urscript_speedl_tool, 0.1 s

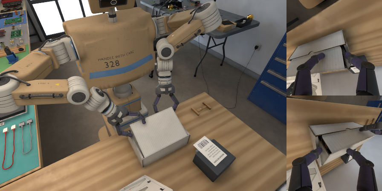R -49 594 413, 61 79 -1, 72 -55 43, 66, tips 0 -41 146, 0 42 147. L 92 611 514, 4 89 -45, 99 2 12, 53, tips 0 36 146, 0 -33 146. Base. Camera 717, -2 69 72, 100 3 0

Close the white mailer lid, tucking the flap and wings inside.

speedl(in_tool([0.002, -0.002, 0.008, 0.27, 0.15, -0.24]), a=5) # right
rq_move(155) # right
set_thumb([0.000, 0.000, 0.000]) # right
set_index([0.000, 0.000, 0.000]) # right
speedl(in_tool([0.045, 0.026, -0.088, 0.19, 0.46, -0.10]), a=5) # left
rq_move(155) # left
set_thumb([0.000, 0.000, 0.000]) # left
set_index([0.000, 0.000, 0.000]) # left
set_base([0.000, 0.000, 0.00])
